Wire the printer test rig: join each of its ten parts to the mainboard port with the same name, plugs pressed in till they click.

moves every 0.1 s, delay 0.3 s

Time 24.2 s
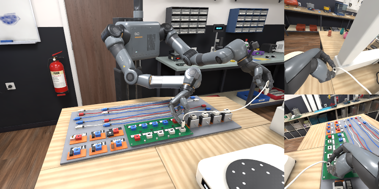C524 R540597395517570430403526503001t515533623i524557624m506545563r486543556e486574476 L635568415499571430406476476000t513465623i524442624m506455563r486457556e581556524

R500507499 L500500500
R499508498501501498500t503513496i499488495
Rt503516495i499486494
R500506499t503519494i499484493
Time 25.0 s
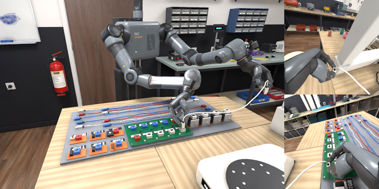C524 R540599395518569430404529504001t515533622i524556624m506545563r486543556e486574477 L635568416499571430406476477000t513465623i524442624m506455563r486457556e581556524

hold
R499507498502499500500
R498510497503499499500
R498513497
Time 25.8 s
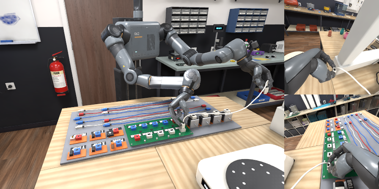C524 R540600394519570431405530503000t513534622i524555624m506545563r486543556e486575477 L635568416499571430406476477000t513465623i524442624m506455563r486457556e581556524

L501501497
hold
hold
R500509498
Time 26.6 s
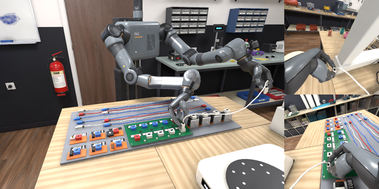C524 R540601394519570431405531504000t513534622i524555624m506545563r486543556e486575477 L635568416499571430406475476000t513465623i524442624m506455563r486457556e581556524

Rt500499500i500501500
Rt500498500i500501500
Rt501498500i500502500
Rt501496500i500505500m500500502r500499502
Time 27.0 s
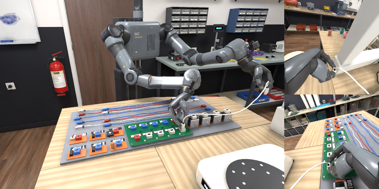C524 R540600394519571432405530505001t513533623i524556624m506545563r486543556e486575477 L635568415499572430406475476000t513465623i524442624m506455563r486457556e581556523

Rt503496500i501507500m500500506r500498506
Rt503498501m500498507r500497506
Rm500499507r500498506
Rm500500506r500499505
Rt501500500 Lt504491497i499510496e510497506
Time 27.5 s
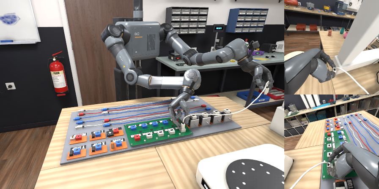C524 R540600394519571432405530504008t514528623i525562624m506545565r487542558e486575477 L635568415499572430406475476000t513465623i524442624m506455563r486457556e581556524

Rr500500502 Le520491510
Rm500500501 L501500501t504490497i499511496e522488512
Rr500500501 Lt505487496i499513495e521486511
L500501501t504488497i499511496e521484511
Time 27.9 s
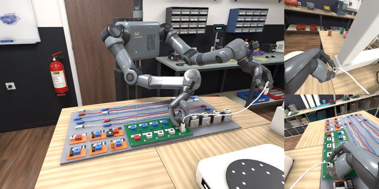C524 R540600394519571432405530504010t516528624i525565624m506544574r487540565e486575477 L635568415499572430406475476000t513465623i524442624m506455563r486457556e583555524

L499500500t504489497e520481510
Lt504491497i499509496e518479509
L500500501t504488496i499512495e517477507
Lt504491497i499510496e515476506
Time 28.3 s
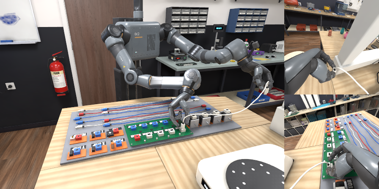C524 R540600394519571432405530504010t517527623i525565624m506544575r487540567e486575477 L635568415499571430406476476000t513465623i524442624m506455563r486457556e592549529

L496501502500499500500i499509497e510483504
L488503503500497500500e503495502
R499499501 L478506504500495501500
R499498502 L471507505500493501500
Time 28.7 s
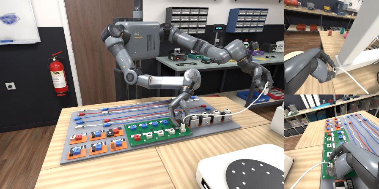C524 R540600394519571432405530504010t517527623i525565624m506544575r487540567e486575477 L635568415499571430406476476000t513465623i524442624m506455563r486457556e600540532

R497493509500499500500 L468508506501492500500
R493485518501498501500 L468508506500492500500t503489497i499511496
R486482521502494503500 L467509506500492500500t504487496i499514495
R479484518503488505500 L467509506500491500500t503489497i499511496e491507492
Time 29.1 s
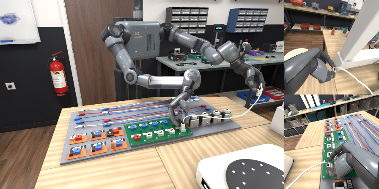C524 R540600395519571432405530504010t517527623i525565624m506544575r487540567e486575477 L626570417504571430408475469000t513465623i524442624m506455563r486457556e600540533

R473488511504485506500 L468511505500491500500e487512491
R469492505504484507500e465513499 L469513504500492500500t504489497
R467495500504484508500e463510497 L472517504500492500500e481518492
R468497498505484508500e465507497 L477519503500493500500t504491497i499509496e477523493
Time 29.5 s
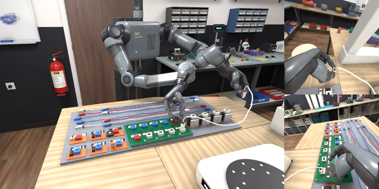C524 R536594402522573435404527498010t517527623i525565624m506544575r487540567e479580481 L614574420512571431412475459000t513465622i524443624m506455563r486457556e596544530

R468498497505485509500e466505497 L483518503500495500500e478523496
R468498497505485509500e466503497 L489516502e483519499
R468498497505485509500 L493513502e487515501
R468498497505486509500 L495510501e491511502
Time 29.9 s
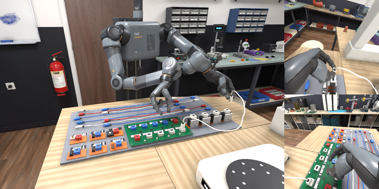C524 R521591404529580448405516473010t517527623i525565624m506544575r487540567e463585481 L601581422521571433419475447000t513465623i524442624m506455563r486457556e588553527

R477498498503490507500 L497506501e494507501
R491499500501495504500
R499500500
hold
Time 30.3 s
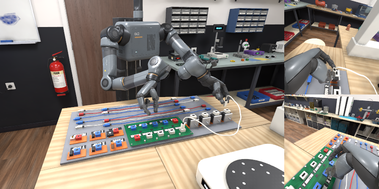C524 R508590403528587459411508455010t517527623i525565624m506544575r487540567e448586480 L597587423523571434420475446000t513465622i524442624m506455563r486457556e582560527

hold
hold
L500500499
L502500495498497501500
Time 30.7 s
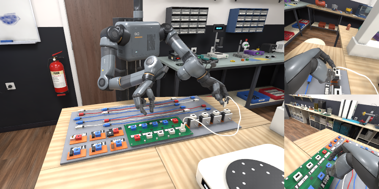C524 R504590403526589463414504448010t517527623i525565624m506544575r487540567e445585479 L597588423523571434420475446000t513465622i524442624m506455563r486457556e581560527

L504501491497495503500e490500491
L504501490497495503500e488501492
L503502492497496502500e490501494
L502502496e494501497
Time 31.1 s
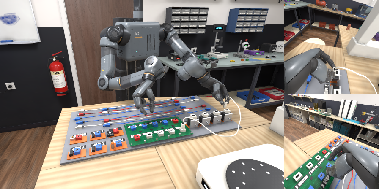C524 R504590403526589463414504449010t517527623i525565624m506544575r487540567e446585479 L597588422523571433420475445000t513465622i524442624m506455563r486457556e580560526

L501503499
L500504500
L500505500
L500506500500500501500
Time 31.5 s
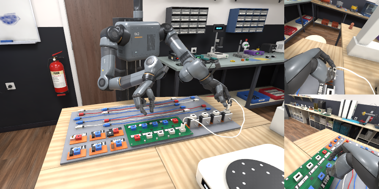C524 R504590403526589463414504449010t517527623i525565624m506544575r487540567e446586479 L599589418525569432425469441000t513465622i524442624m506455563r486457556e576561524

L501507499499499502500t504488497i499511496
L501507499t504485495i499514495
Lt504482494i499516493
L501505499501500501500t504480493i498518492
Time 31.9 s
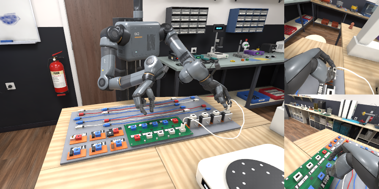C524 R504590403526589463414504449010t517527623i525565624m506544575r487540567e446585479 L599590418525569432425469441000t513465622i524443624m506455563r486457556e576561524

L501505499t505477492i498520491
Lt506476491i498520490
hold
Li498520490
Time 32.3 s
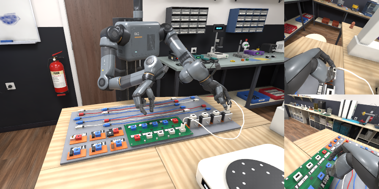C524 R504590404526589463414504449010t517527623i525565624m506544575r487540567e446586479 L599591418525568431426467441000t513465622i524444624m506455563r486457556e575561524

hold
hold
L502507500500500502500
L503510500499500504500
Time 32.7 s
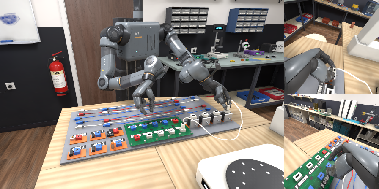C524 R504590404526589463414504449010t517527623i525565624m506544575r487540567e446586479 L599591418525568431426467441000t511465622i524444624m506455563r486457556e575561524

L503512500499499504500
L503514499t509476491
hold
hold
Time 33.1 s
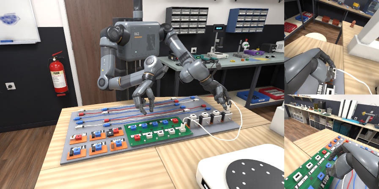C524 R503590404526589463414504449010t517527623i525565624m506544575r487540567e446585479 L599591418523568430427464442000t511465622i524445623m506455563r486457556e576562524

hold
L502508499501498503500
L503507499501497506500
L503508499500497506500
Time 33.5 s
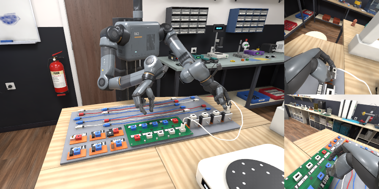C524 R503590404527589462414504449010t517527623i525565624m506544575r487540567e446585479 L599592418523567429428463441000t512465622i524445623m506455563r486457556e575562524

L503510499500497505500
L503512498501496504500
L503513498501497503500
R502502498501500500500 L502513498502501499500
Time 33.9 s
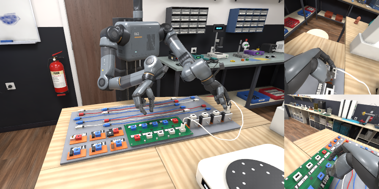C524 R504590404526589463414504449010t517527623i525565624m506544575r487540567e446586479 L599592419521568429433457439000t511465622i524445623m506455563r486457556e575562524

L502513498503504496500
L502512498503503497500
hold
R501501497 L502512498
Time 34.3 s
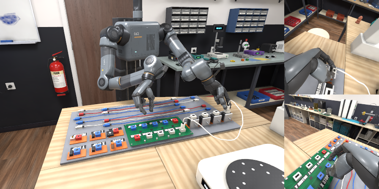C524 R503590404527589463414504449010t517527623i525565624m506544575r487540567e446586479 L599592418521568430433458439000t511465622i524445623m506455563r486457556e574562524

hold
R501500499 L502511499
R499495504501498504500 L501506499
R496489509503495509500 L500500499t506482494i499515493
R490487510503493511500e503502505 L500499499t502494498i499505498
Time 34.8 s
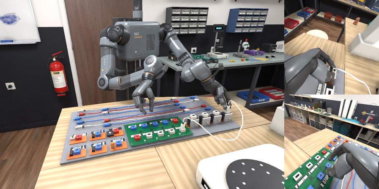C524 R503589404527589463414504449010t517527623i525565624m506544575r487540567e446586479 L599592418522568430431460440000t511465622i524445623m506455563r486457556e575562524

R483489510503492512500e507507516 Lt500501500i500500499
R478494506504493512500e499505513 Lt501502500i500499500
R475499501503493512500e489501505 L499500500t501502500i500499500
R474502497503493512500e485501505 L499499501t501502500i500498500
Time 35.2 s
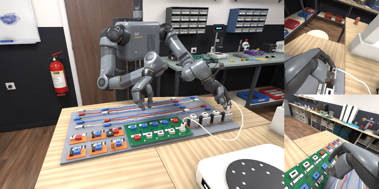C524 R501585407519592467418497443010t517527623i525565624m506544575r487540567e446586480 L599592418521569431432460439000t510465622i524444623m506455563r486457556e575562524

R475504496503493512500e488501507 L498497504t500504500i500497500
R476504496503493512500e489501509 L496491512500501500500t500503500i500497500
R476504497503492512500e489502510 L494485519501504499500
R475504497503493512500e489502510 L493487518503509498500t502502500m500501504r500501503e507510516
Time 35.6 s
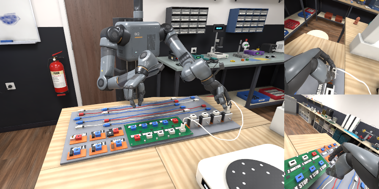C524 R490584409505596474426486434010t517527623i525565624m506544575r487540567e443587484 L599592418521569431431460439003t511468622i525441624m506455563r486457556e575562524

R475505496503493512500e490502511 L493491513506514496500t504502501i500498501m500501507r500502506e505509514
R475505496503493512500e490501512 L493493508507516495500t504502501i500497501m500502507r500502508
R475505496503493512500e489501511 L492494507507516496500t503501501m500500506r500501506
R476505496503492512500e484498507 L490495506507516496500t502500500m500500505r500500504
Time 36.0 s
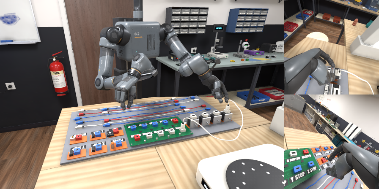C524 R478586407490597478438477425010t517527623i525565624m506544575r487540567e438588488 L597587425517570431427462443007t511471622i525439624m506455564r486458557e578565529

R475505496503492512500 L490496506507516495500t502497500i500501500r500500503
R475505496503493512500 L489497504508516495500t502495500i500504500
R475505496503493512500 L487498503508516495500t501496500
R475505496503493512500 L488498502508516494500t500496500i499504500
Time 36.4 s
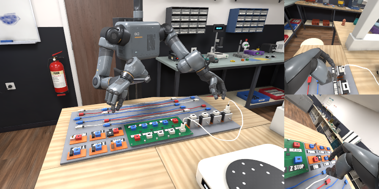C524 R467588406474595481452471417010t517527623i525565624m506544575r487540567e433588492 L593584428506576436412473460010t515473623i525436625m506457573r487460565e582566534

R475505497503493512500 L488498501508515494500t500497500i500504500
R475506497503493512500 L487498501508515494500t500497500i500504500
R475506497503493511500 L487499501509515494500t500497500
R475505497503493511500 L486500500509514494500i500502499e506490495
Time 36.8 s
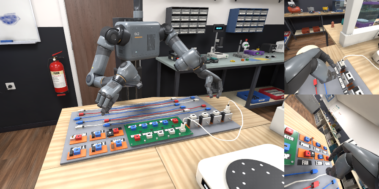C524 R455590404459590482467467411010t517527623i525565624m506544575r487540567e422585494 L587583430498584445403485480003t517468623i525440625m506457575r487460567e585565536

R475505497503492512500 L486499499509514494500t501490497i499510496m500500498r500500498
R475507496504492512500e475484505 L487499500510514493500t500499500i500501500m500499500r500500499
R476509497503493511500 L486499500510514492500t501492498i500507498m500500499r500500498
R478511497502494510500 L486499500509513492500t501491497i499508497m500500497r500500497
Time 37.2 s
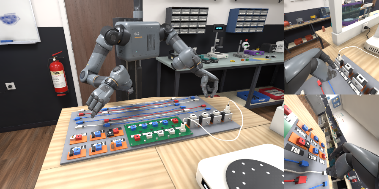C524 R443592402446582481483467407010t517527623i525565624m506544575r487540567e412580497 L581583431495590458400495501000t517464623i524444624m506457575r487460567e587562534

R482512498502496507500 L486499500509512492500t500501500i500499500m500500501r500500501
R489512499501498504500 L486500500510512491500t500504501i501495502
R496512500 L486501500510512491500
R500507500 L485501499510512491500t500502501
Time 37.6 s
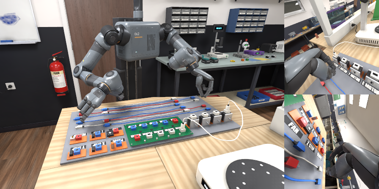C524 R432596401435572478499470404010t517527623i525565624m506544575r487540567e402574500 L575583431499596472403505522000t517459622i524449623m506456573r487460564e588558531

R500502500 L484502500510512490500
L485504501510511489500
L486505501510510489500
L486506500510510489500e493490487
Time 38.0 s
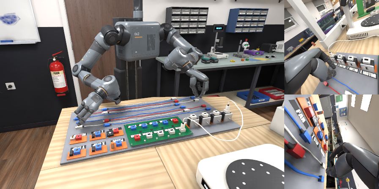C524 R429600401432570478502471404010t517527623i525565624m506544575r487540567e401573501 L569583432509599487410514541000t517463623i524444625m506456575r487460566e587554527

L487507500510509488500e492490487
L487508501510509488500e490492487
L487510501510509487500
L488511501509508487500
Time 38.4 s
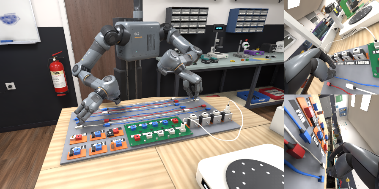C524 R429600401432570478502471404010t517527623i525565624m506544575r487540567e401573501 L563585432522597498419520556000t517463623i524444625m506456575r487460566e584550521

L489511501509507487500
L490512501509507486500
L491513501509507485500
L491515502508506486500
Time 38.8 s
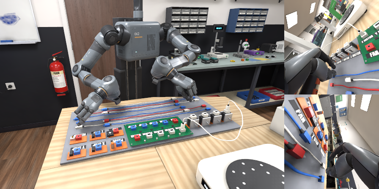C524 R429600401432570478502471404010t517527623i525565624m506544575r487540567e401573501 L558589433542590508433525570000t517463623i524444625m506456575r487460566e579548516

L491515502507505487500
L492515502504503492500
L493514502
L496509502
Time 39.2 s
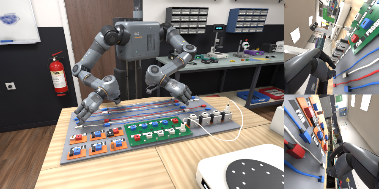C524 R429600401432570478502471404010t517527623i525565624m506544575r487540567e401573501 L554595434564576515448528580000t517463623i524444625m506456575r487460566e571547512

hold
hold
hold
L499506500e498499499
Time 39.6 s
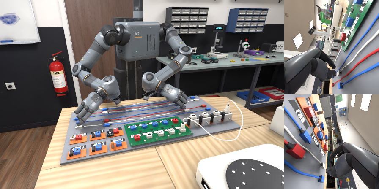C524 R429600401432570478502471404010t517527623i525565624m506544575r487540567e401573501 L551600434569570516452529583000t517463623i524444625m506456575r487460566e567549511

L498511501499499501500
L499512501
L499512500
L500509500
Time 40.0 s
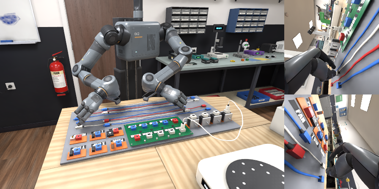C524 R429600401432570478502471404010t517527623i525565624m506544575r487540567e401573501 L551601434569570516452528583000t517463623i524444625m506456575r487460566e566549511

L500506501t500503500i500497500
R500505500500499500500 L502505501t502509500i501492500
R500510500 L504505501t502511501i501492500
R500511500 L507505502t502512501i501492500
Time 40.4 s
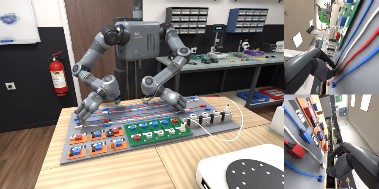C524 R429600401432570478502471404010t517527623i525565624m506544575r487540567e401573501 L551606435569571516451529582000t516462623i524444625m506456575r487460566e564551511

R501511500 L510504503t502513502
R501509500 L512505504t503513502i500501500
R501505500 L512505504t504512503
R500504500 Lt504512503
